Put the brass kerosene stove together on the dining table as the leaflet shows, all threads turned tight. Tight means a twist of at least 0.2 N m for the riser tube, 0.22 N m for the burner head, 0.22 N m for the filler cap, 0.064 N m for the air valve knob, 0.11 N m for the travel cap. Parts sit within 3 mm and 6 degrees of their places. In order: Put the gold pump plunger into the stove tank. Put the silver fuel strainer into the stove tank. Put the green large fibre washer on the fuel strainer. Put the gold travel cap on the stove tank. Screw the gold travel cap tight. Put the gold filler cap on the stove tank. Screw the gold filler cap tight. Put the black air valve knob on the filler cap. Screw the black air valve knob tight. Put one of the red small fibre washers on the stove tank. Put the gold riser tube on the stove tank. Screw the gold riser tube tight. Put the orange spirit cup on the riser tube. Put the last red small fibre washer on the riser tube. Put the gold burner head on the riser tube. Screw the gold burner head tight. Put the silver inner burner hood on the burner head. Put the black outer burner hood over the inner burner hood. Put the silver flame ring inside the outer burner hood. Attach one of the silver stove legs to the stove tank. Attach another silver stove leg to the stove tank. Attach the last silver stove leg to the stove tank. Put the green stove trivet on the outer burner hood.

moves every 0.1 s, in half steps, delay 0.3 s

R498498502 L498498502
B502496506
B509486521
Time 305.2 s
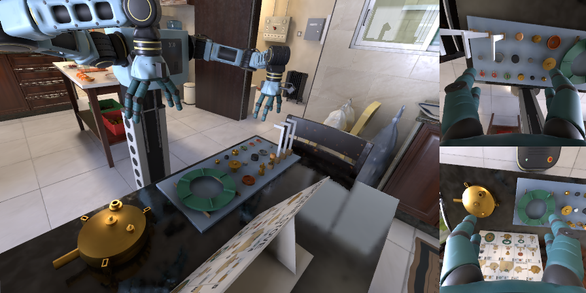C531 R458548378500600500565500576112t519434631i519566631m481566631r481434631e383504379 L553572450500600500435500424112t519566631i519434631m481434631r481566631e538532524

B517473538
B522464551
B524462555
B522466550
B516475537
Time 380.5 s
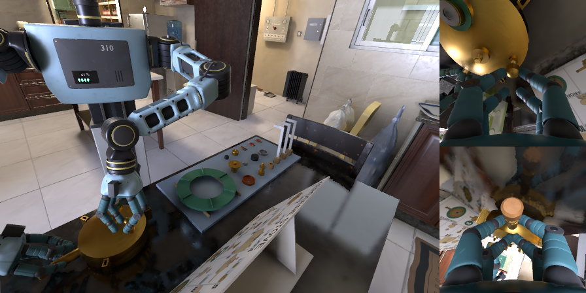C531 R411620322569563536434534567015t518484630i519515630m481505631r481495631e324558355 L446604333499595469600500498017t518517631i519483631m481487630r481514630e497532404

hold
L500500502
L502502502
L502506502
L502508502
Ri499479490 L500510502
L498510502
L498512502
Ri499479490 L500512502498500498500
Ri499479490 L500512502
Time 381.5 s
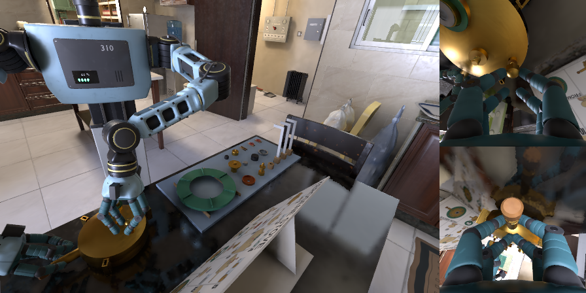C531 R411620322569563536434534567015t518484630i519515630m481505631r481495631e324558355 L447605332499595469600500498017t518517631i519483631m481487630r481514630e497533404

Ri499479490
Ri499479490 L500498502
Ri499479490
Ri499479490
Ri499479490
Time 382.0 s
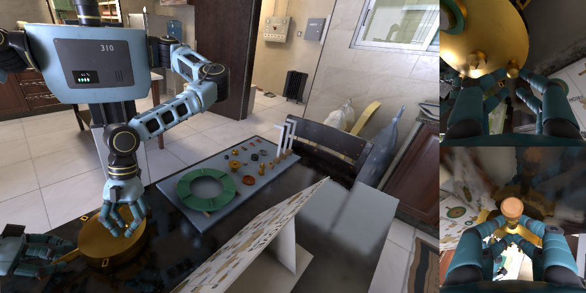C531 R411620322569563536434534567015t518484630i519515630m481505631r481495631e324558355 L447607333500595469600500498017t518516631i519483631m481487630r481514630e497534404

Ri499479490
Ri499479490
Ri499479490
Ri499479490 L498500502500514500500
Ri499479490 L496500503500538500500i500507498m500501500r500499500
Ri499479490 L492500503500570500500
Ri499479490 L489500506500602500500
Ri499479490 L487500508500626500500t500496498m500501499
Ri499479490 L488500512500638500500t500495498i500508497m500502499r500498499
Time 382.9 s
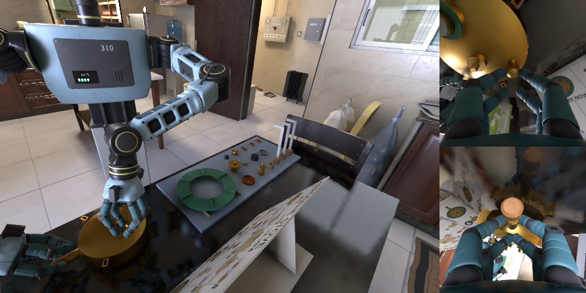C531 R411620322569563536434534567015t518484630i519515630m481505631r481495631e324558355 L446607333496595469599500485017t518517631i519483631m481487630r481513630e497534404

Ri499479490 L490500514500640502500t500494498i500510497m500504499r500497499
Ri499479490 L492498515500642502500t500493498i500511496m500504498r500496498
Ri499479490 L496498517498642502500i500513495m500505498r500495498
Ri499479490 L499498518498644502500t500492497i500514495m500504498r500495498
Ri499479490 L502500518498642502500
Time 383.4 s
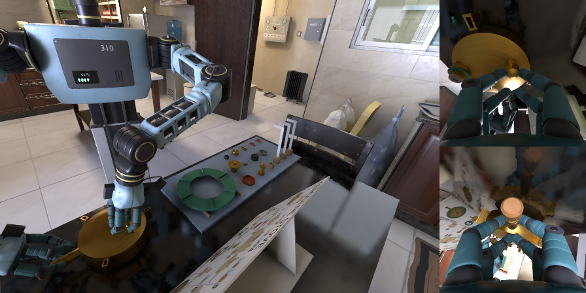C531 R411620322569563536434534567015t518484630i519515630m481505631r481495631e324558355 L443607335474595486549500413016t519516631i519484631m481490629r481511629e498535405

Ri499479490 L504500518500642500500
Ri499479490 L508498517500642500500
Ri499479490 L512498514500644500500
Ri499479490 L514498512500644500500
Ri499479490 L516498510498642500500
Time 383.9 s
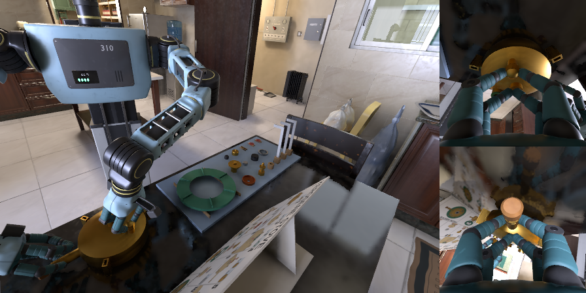C531 R411620322569563536434534567015t518484630i519515630m481505631r481495631e324558355 L443607339473595516450500414016t519516631i519484631m481493627r481507627e489537399

Ri499479490 L517498506498642500500
Ri499479490 L518498501500642500500
Ri499479490 L518498498500642500500
Ri499479490 L516498496500642500500
Ri499479490 L513500492500642500500
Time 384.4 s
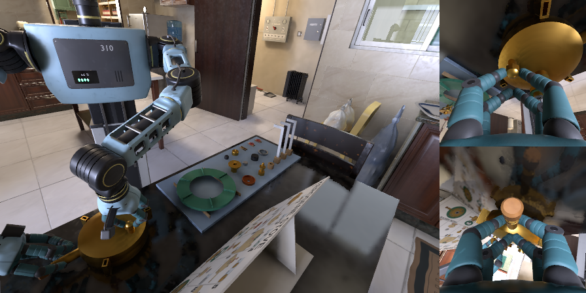C531 R411620322569563536434534567015t518484630i519515630m481505631r481495631e324558355 L447607341500595531400500500016t519516631i519484631m481493627r481507627e476536393

Ri499479490 L511498490500642498500
Ri499479490 L509500489500640500500
Ri499479490 L506498487500640500500
Ri499479490 L502498486500640500500
Ri499479490 L500498486500642500500
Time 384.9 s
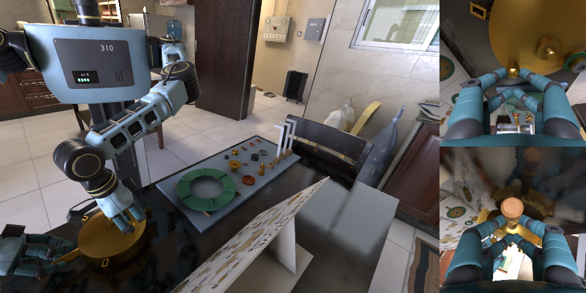C531 R411620322569563536434534567015t518484630i519515630m481505631r481495631e324558355 L450607339527595516450500586016t519516631i519484631m481493627r481507627e475532392

Ri499479490 L496500488500626500500
Ri499479490 L497500492500604500500i500512495
Ri499479490 L497500494500572500500t500496499i500506498m500501500r500499500
Ri499479490 L498498498500544500500t500501500i500499500m500499500r500501500
Ri499479490 L500498500500518500500t500503500i500498500m500497500r500502500
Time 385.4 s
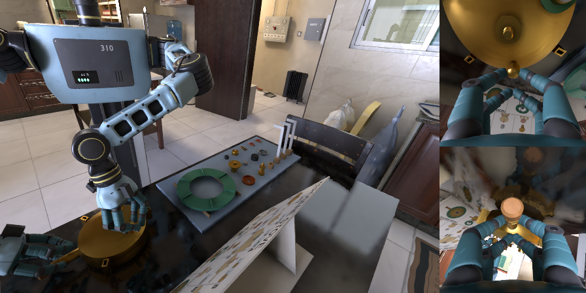C531 R411620322569563536434534567015t518484630i519515630m481505631r481495631e324558355 L450608335528595486545500589016t519517631i519485631m481493627r481507627e483527394

Ri499479490 L500500502500500500500t500505500i500496500m500495500r500505500
Ri499479490 L501496504500478500500t500506500i500495500m500491502r500509502
Ri499479490 L501490508500456500500t500503500i500495500m500490503r500510503
Ri499479490 L504486512500426500500i500497500m500491503r500509503
Ri499479490 L504484514500398500500m500493502r500507502
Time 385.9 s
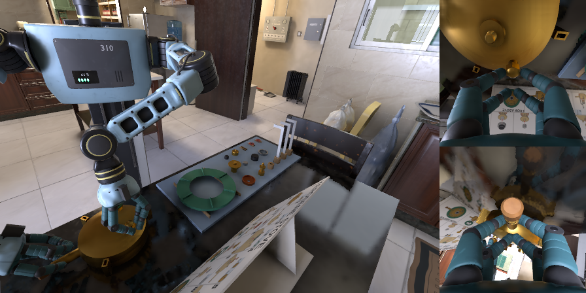C531 R411620322569563536434534567015t518484630i519515630m481505631r481495631e324558355 L450608334524595480565500576023t519520631i519481631m481490627r481510628e486525396

Ri499479490 L504488516500376500500
Ri498479490 L501490518500366500500m500497501
Ri498479490 L499496518500362500500
Ri498479490 L495498519500362500500r500501500
Ri498479490 L492498517500362500500m500499500
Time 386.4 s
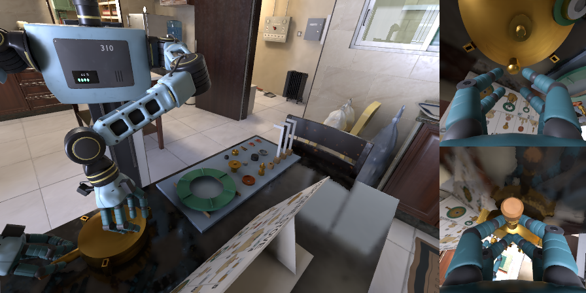C531 R411620322569563536434534567015t518484630i519515630m481505631r481495631e324558355 L451605336531595498505500600029t519523631i519478631m481479631r481521631e481527393

Ri498479490 L490500516500362500500
Ri498479490 L488500512500362500500
Ri498479490 L487500510500362500500
Ri498479490 L487498506500362500500
Ri498479490 L486498504502362500500
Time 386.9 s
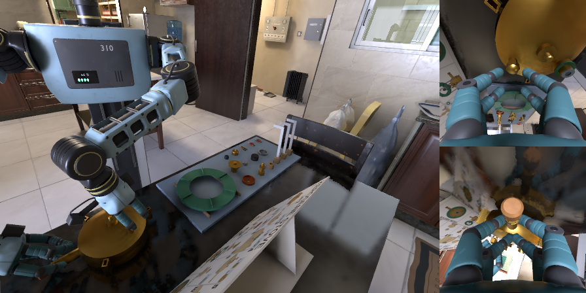C531 R411620322569563536434534567015t518484630i519515630m481505631r481495631e324558355 L449605340517595525418499557029t519523631i519477631m481478631r481522631e474532392

Ri498479490 L486498500502362500500
Ri498479490 L488500498502360500500e552504523
Ri498479490 L487498494500360500500
Ri498479490 L491498491500360500500
Ri498479490 L492498489500362500500
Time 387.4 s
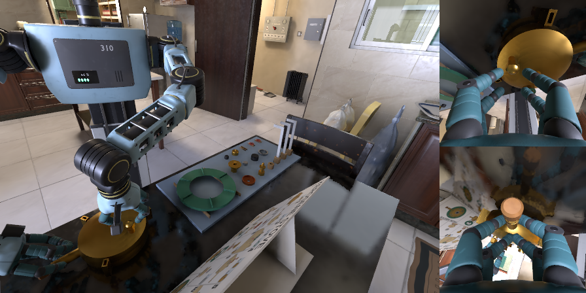C531 R411620322569563536434534567015t518484630i519515630m481505631r481495631e324558355 L445605340488595528408500460029t519523631i519477631m481477631r481522631e479535394

Ri498479490 L496498488500362502500
Ri498479490 L498498488500360502500
Ri498479490 L500498488498360502500
Ri498479490 L502498488498360502500
Ri498479490 L507498489500362502500
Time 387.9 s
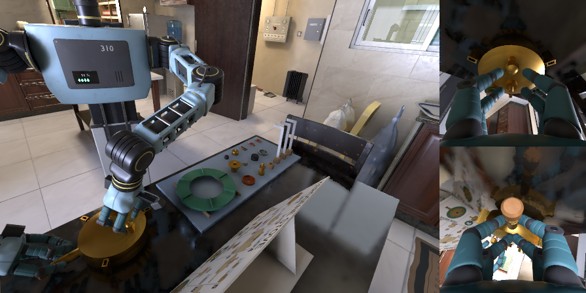C531 R411620322569563536434534567015t518484630i519515630m481505631r481495631e324558355 L443605337470595504486500401029t519523631i519477631m481477631r481522631e492535401

Ri498479490 L509500491500362502500
Ri498479490 L511506492500362502500
Ri498479490 L512512496498374502500
Ri498479490 L510514497498396500500t500499500i500501500m500501500r500499500
Rt501514494i498480490 L508512501498426500500t500496500i500505500m500505500r500496500
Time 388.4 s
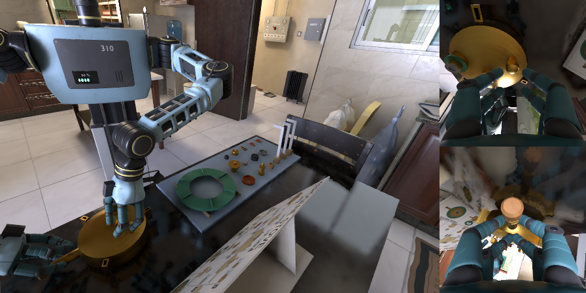C531 R411620322569563536434534567015t518484630i519515630m481505631r481495631e324558355 L444605333481595477577500436029t519523631i519477631m481477631r481522631e499532406

Ri498479490 L504506501500456500500t500496500
Ri498479490 L502502502500476500500t500496500i500505500m500505500r500496500
Rt500513495i498479491 Lt500496500i500505500m500505500r500496500
Ri498479491 L500498502t500496500i500505500m500505500r500496500
Ri498479490 Lt500498500i500500499m500505500r500496500
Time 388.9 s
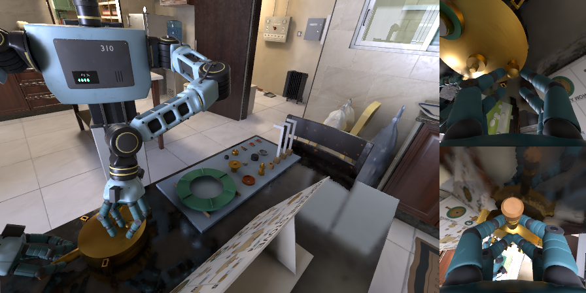C531 R411620322569563536434534567014t519484630i519515630m481505631r481495631e324558355 L446608332498595469600500492021t519519631i519481631m481481631r481519631e497533404

Ri499479490 Lt500501500i500500499m500505500r500496500
Ri499479490 Lm500505500r500496500
Ri499479490 Lm500505500r500496500
Ri499479490 Lm500505500r500496500
Ri499479490 L500500502500506500500m500505500r500496500
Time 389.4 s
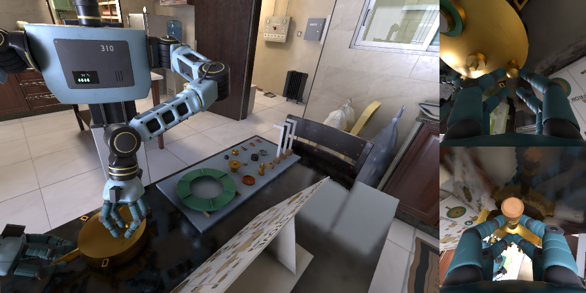C531 R411620322569563536434534567015t519484630i519515630m481505631r481495631e324558355 L447608332499595469600500495019t519517631i519482631m481488631r481514631e497533404

Ri499479490 L496500503500526500500m500504500r500496500
L494500503500552500500m500503500r500496500
L491498505500586500500r500495500
L489498508500614500500t500497499i500503499m500504498r500497498
L489498512500632502500t500494498i500508497m500509495r500493496
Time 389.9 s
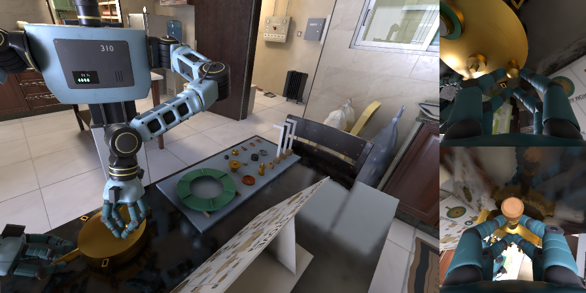C531 R411620322569563536434534567015t519484630i519515630m481505631r481495631e324558355 L446608332496595469599500486020t519518631i519482631m481494631r481509631e497533404

L490500514500638502500t500491497i500514495m500514493r500488494
L492498515498640502500r500488494
L494498517498642502500
L499498518498642502500
L501498518498642502500
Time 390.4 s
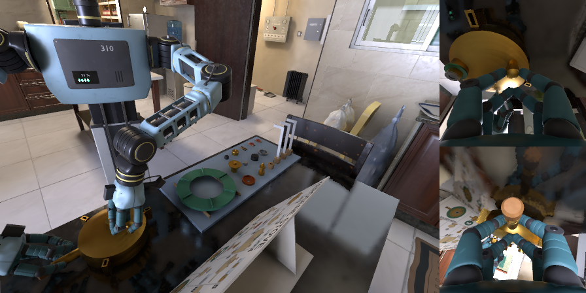C531 R411620322569563536434534567015t519484630i519515630m481505631r481495631e324558355 L443608334475595484555500416017t519516631i519483631m481496630r481507630e498534405

L504498518498642500500
L506498517500642500500
L510498515500642500500
L512498512500642500500
L514498510500642500500
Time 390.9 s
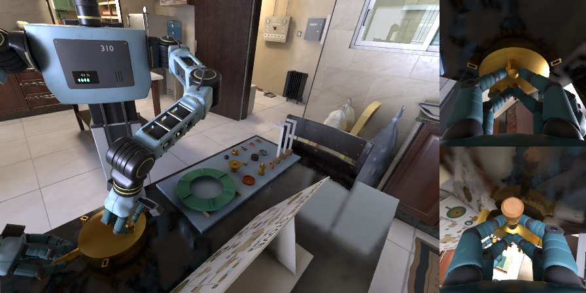C531 R411620322569563536434534567015t519484630i519515630m481505631r481495631e324558355 L443608338472595514456500410017t519516631i519483631m481496631r481507630e490537400

L515498508500640500500
L517498504500640500500
L516498502498640500500
L516498498498642500500
L515498494500642500500
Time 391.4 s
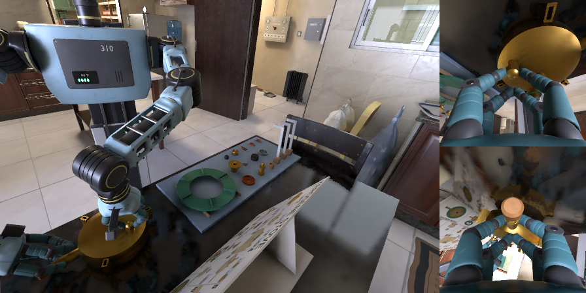C531 R411620322569563536434534567015t519484630i519515630m481505631r481495631e324558355 L446608341497595531400500491017t519516631i519483630m481496631r481507630e476536393

L513498492500640498500
L511498488500640500500
L506498487500640500500
L504498487500640500500
L500498488500640500500e538468511
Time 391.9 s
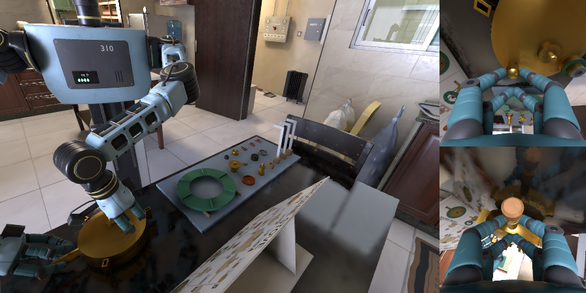C531 R411620322569563536434534567015t519484630i519515630m481505631r481495631e324558355 L450608339525595518442500581017t519517631i519484630m481496631r481507630e474533391

L498498488500634500500
L497498490500614500500
L495498495500590500500t500494498i500508497m500509496r500492496
L497498496500558500500t500498499i500503499m500502499r500498499
L498498500500532500500t500501500i500499500m500499500r500501500
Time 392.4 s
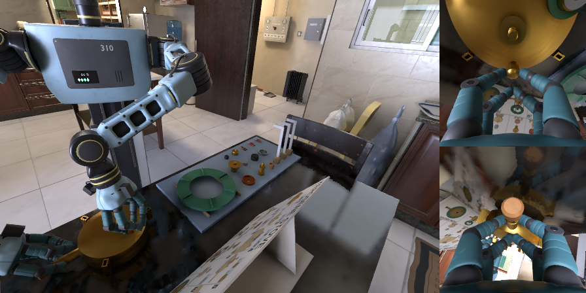C531 R411620322569563536434534567015t519484630i519515630m481505631r481495631e324558355 L450608335529595488538500593017t519517631i519484630m481496631r481507630e482527394

L500498502500508500500t500504500i500497500m500496500r500503500
L501498504500488500500t500506500i500495500m500494500r500506500
L503494506500466500500t500508500i500492500m500484500r500513500
L503488508500442500500t500503500i500495500
L505484509500412500500t500499500i500499500
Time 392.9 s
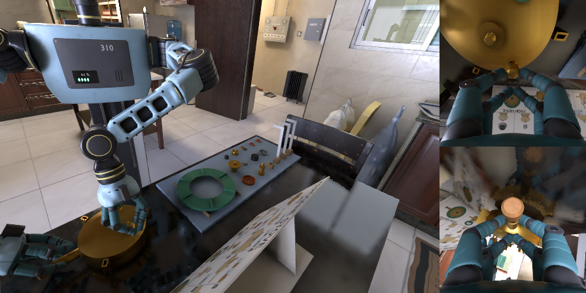C531 R411620322569563536434534567015t519484630i519515630m481505631r481495631e324558355 L450608334524595479566500575022t519519631i519481631m481493631r481509631e486524396

L504484514500386500500i500502500r500504500
L502488518500368500500
L499494520500362500500m500499500
L497498519500362500500
L492500517500362500500
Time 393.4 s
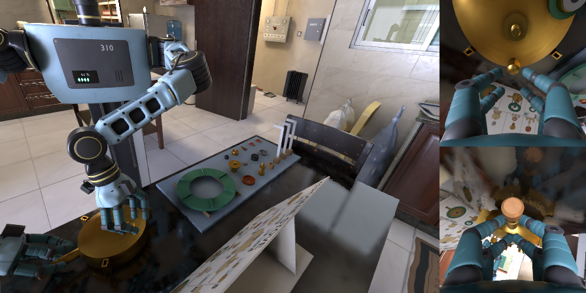C531 R411620322569563536434534567015t519484630i519515630m481505631r481495631e324558355 L451605336531595495515500599029t519522631i519477631m481478631r481522631e481526393

L490500516500360500500
L488500514500360500500
L488498512500360500500
L487498508500362498500
L486498504500362500500
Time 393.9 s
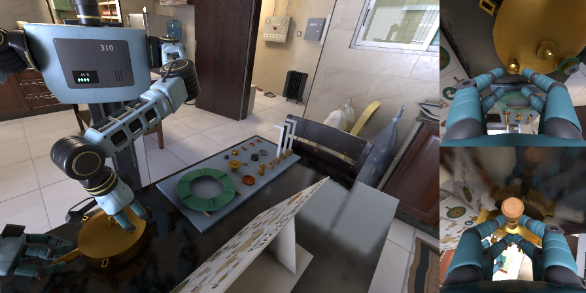C531 R411620322569563536434534567015t519484630i519515630m481505631r481495631e324558355 L449605339519595524423500564028t519522631i519478631m481478631r481522631e474531391

L486500502500360500500
L486500498500360500500
L487500496500360500500
L489498493500360502500
L493498491500360502500
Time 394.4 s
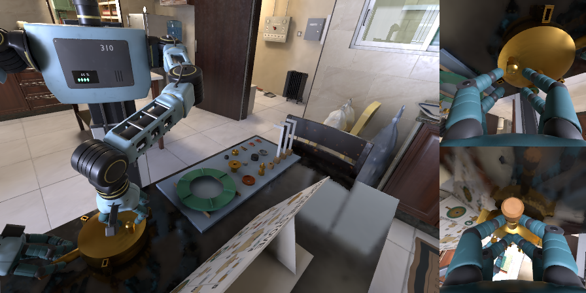C531 R411620322569563536434534567015t519484630i519515630m481505631r481495631e324558355 L445605340490595529405500468028t519522631i519478631m481478631r481522631e478534393

L494496489500360502500
L496498486500360502500e553488533
L500498486500360502500
L502498488500360502500
L505498489500360502500
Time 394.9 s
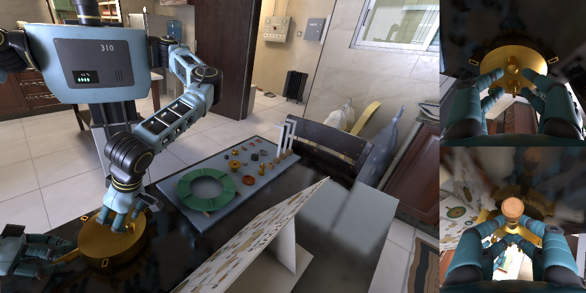C531 R411620322569563536434534567015t519484630i519515630m481505631r481495631e324558355 L443605337471595506478500402028t519522631i519478631m481478631r481522631e491535400

L507498491500360502500
L511504492500360502500
L511508494498364502500
L510514497498384500500
Ri501478489 L508514499498410500500t500496500i500504500m500505500r500496500
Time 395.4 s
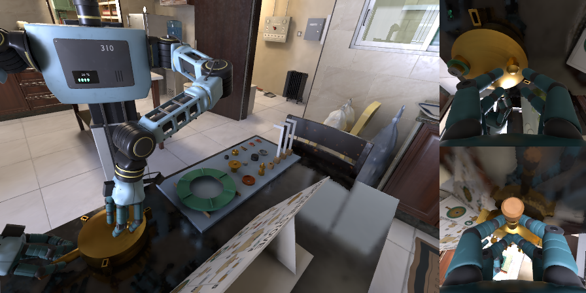C531 R411620322569563536434534567015t519484630i519515630m481505631r481495631e324558355 L444605334479595478572500430028t519522631i519478631m481478631r481522631e499531405

L506508499498442500500
L504504501500466500500t500496500i500504500m500505500r500496500
Lt500496500i500504500m500505500r500496500
Lt500496500i500504500m500505500r500496500
Lt500501500i500504500m500505500r500496500
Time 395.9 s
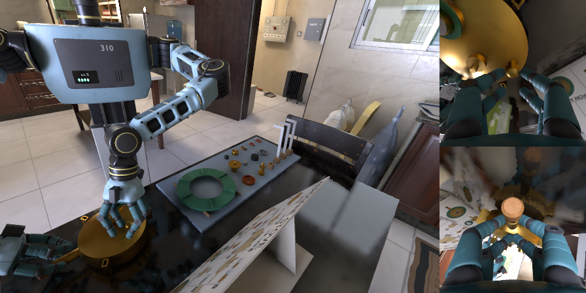C531 R411620322569563536434534567014t519484630i519515630m481505631r481495631e324558355 L446608332498595469600500493022t519519631i519481631m481481631r481519631e497531404

Li500499500m500505500r500496500
Lm500505500r500496500
Lm500505500r500496500
Lm500505500r500496500
Lm500505500r500496500
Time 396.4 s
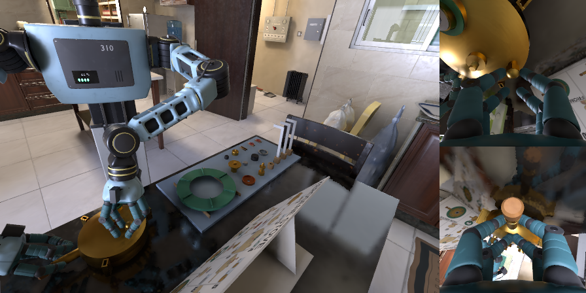C531 R411620322569563536434534567014t519484630i519515630m481505631r481495631e324558355 L447608332500595469600500498020t519518631i519482631m481488631r481514631e496531403

Ri501478489 L498498502500514500500m500504500r500496500
Ri501478489 L496498503500536500500m500503500r500496500
Ri501478489 L492498503500570500500r500495500
Ri501478489 L489500506500604502500t500498500i500503499m500503499r500497499
Ri501478489 L487500510500626502500t500495499i500509498m500509496r500493497
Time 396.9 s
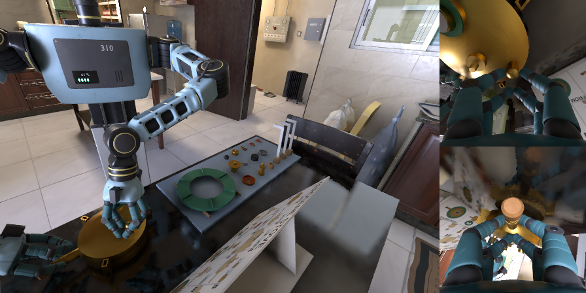C531 R411620322569563536434534567014t519484630i519515630m481505631r481495631e324558355 L446608332498595469600500493021t519519631i519481631m481494631r481509631e496531403

Ri501478489 L489498512498638502500t500492497i500514495m500513493r500489494
Rt500512495i501478489 L490498514498642502500t500491497m500514493r500488494
Ri502478489 L492498515498642502500i500513495
Ri502478489 L494498517498642502500r500488494
Ri502478489 L499498518498642502500
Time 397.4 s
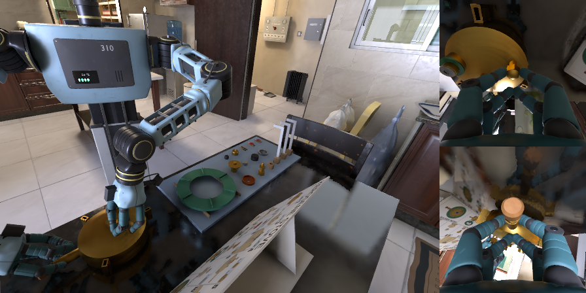C531 R411620322569563536434534567014t519484630i519515630m481505631r481495631e324558355 L444608334477595481565500424017t519517630i519484631m481496631r481507631e498532405

Ri502478489 L501498518498644500500
Ri502478489 L504498518498644500500
Ri502478489 L506498517500642500500
Ri502478489 L510498515500642500500
Ri502478489 L512498512500642500500
